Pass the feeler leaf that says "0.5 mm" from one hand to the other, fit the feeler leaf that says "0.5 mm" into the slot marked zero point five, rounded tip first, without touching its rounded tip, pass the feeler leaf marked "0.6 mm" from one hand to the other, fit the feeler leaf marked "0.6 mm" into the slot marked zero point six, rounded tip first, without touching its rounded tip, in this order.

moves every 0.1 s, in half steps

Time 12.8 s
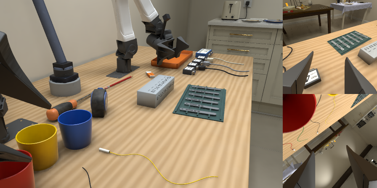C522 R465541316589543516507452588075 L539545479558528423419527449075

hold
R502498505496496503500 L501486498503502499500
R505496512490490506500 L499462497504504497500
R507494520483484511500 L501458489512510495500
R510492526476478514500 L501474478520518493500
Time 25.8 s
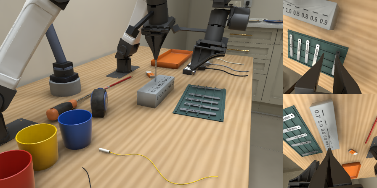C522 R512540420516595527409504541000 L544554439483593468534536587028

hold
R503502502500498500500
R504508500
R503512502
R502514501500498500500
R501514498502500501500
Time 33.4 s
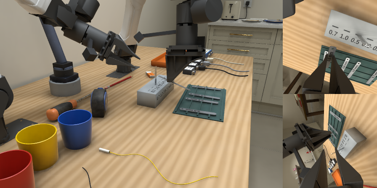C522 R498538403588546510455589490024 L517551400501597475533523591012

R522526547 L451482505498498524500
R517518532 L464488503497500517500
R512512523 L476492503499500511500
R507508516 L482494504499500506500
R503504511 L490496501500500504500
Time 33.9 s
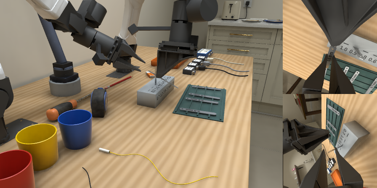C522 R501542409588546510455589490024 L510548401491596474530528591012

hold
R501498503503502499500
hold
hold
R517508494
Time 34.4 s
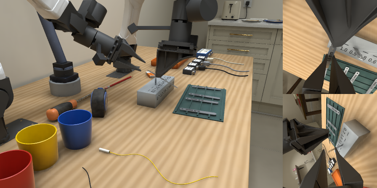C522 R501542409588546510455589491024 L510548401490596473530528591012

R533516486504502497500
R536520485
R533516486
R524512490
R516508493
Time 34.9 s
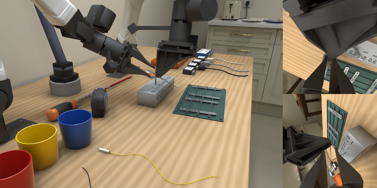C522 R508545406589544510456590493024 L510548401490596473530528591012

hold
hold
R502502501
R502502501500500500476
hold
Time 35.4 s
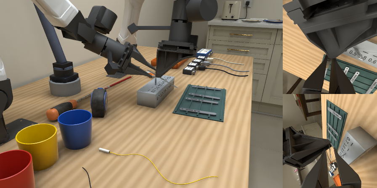C522 R509546406589545510456589493009 L510548401490596473530528591012

hold
hold
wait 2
L497500501500500500516
hold
hold
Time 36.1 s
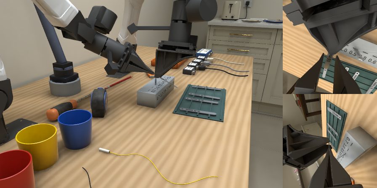C522 R509546406589545510456589493000 L509548401490596474530528591028

hold
L508486502500498500500
L522466505
R502492505503500504500 L546460516500492500500
R504484514508502511500 L576476536500482500500
R507472524512504520500 L598496550500472500500
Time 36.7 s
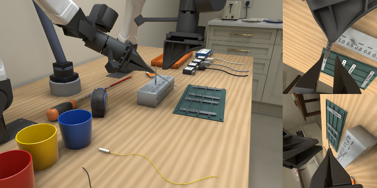C522 R509545407588547510453588495000 L518543404492596473525528593028

R509464530517506528500 L605510558501468498500
R509458533521506532500 L609518563500466500500
R509456530522508535500 L613524565500466500500
R510458531522508535500 L613524565500466500500
R510460531521508537500 L612522567502466501500
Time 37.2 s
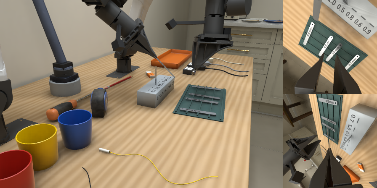C522 R512535414574565515433574511000 L543547418500596472500528596028

R510466531521508537500 L605518563500466500500
R510470531522508535500 L595516555500468500500
R512476532522508535500 L579514546500474500500
R515484531522508535500 L561510534500480500500
R515494531523508538500 L542508523500486500500
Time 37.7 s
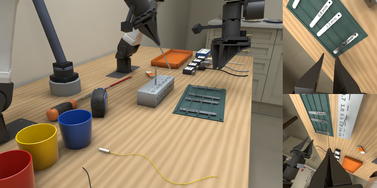C522 R515528422555580524417549526000 L564550430507596473478528594028

R513504530523508538500 L529506514501490503500
R510514531522510535500 L518504508
R510522531522510535500
R511526529520508534500 L502500501500498500500
R508526527517506530500
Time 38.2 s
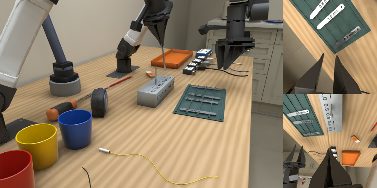C522 R518531429533587536409518538000 L568551432507596473474527593028

R507524520514506524500
R506522515510504515500
R504518509506502510500
R502516505
R501512503
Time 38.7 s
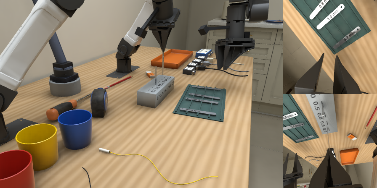C522 R519536433523588542409504541000 L568551432507596474474527593028

hold
hold
hold
R501506503503502499500
R501514503
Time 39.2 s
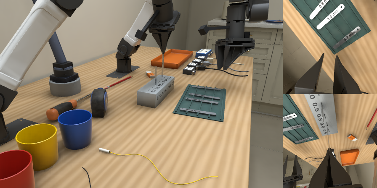C522 R519537433523588542409504541000 L568551432507596474474527593028

R499516502
R500514500
R500512500
R501510503500496500500
R502506501
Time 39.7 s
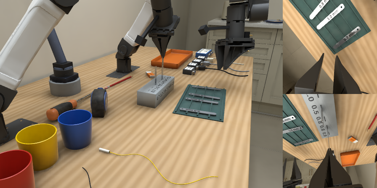C522 R519541433523588542409504541000 L568551432507596474474527593028

hold
hold
R501516503
R501532503
R501540503
R501536503
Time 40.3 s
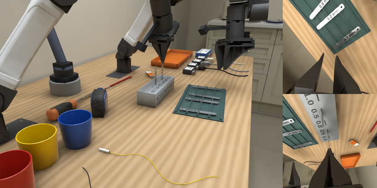C522 R519546433522588542409504541000 L568551432507596474474527593028

R501530503
R501522503
R502512501
hold
R501508503
hold
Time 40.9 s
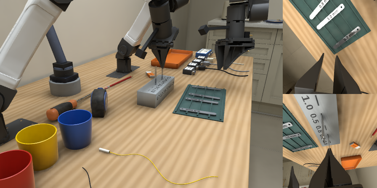C522 R519550433523588543409504541000 L568551432507596474474527593028

R502508501502500501524
hold
R501506503
hold
R502498501
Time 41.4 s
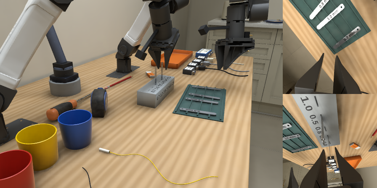C522 R519550433522588543409503541024 L568551432507596474474527593028

R499478497
R494454490
R488426480
R483408472501500498509
R483408472
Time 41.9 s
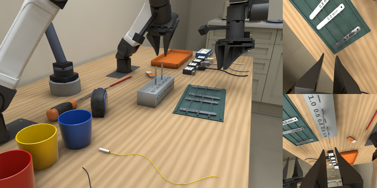C522 R517538430523587543409504541024 L568551432507596474474527593028

R484422475500500500517
R488438480
R490458485500500500509
R494474490
R498484495
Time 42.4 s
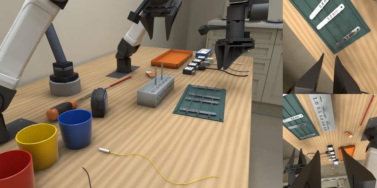C522 R515525426523587543409504541050 L568551432507596474474527593028

hold
hold
hold
hold
hold
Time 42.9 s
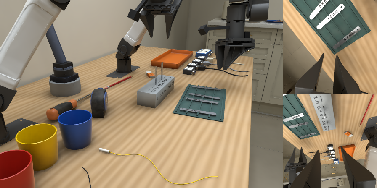C522 R515524425523587543409504541050 L568551432507596474474527593028

hold
hold
hold
hold
hold
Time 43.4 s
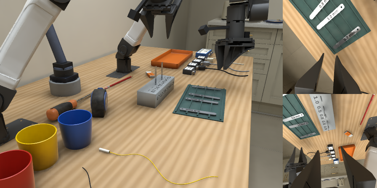C522 R515524425523587543409504541050 L568551432507596474474527593028

done
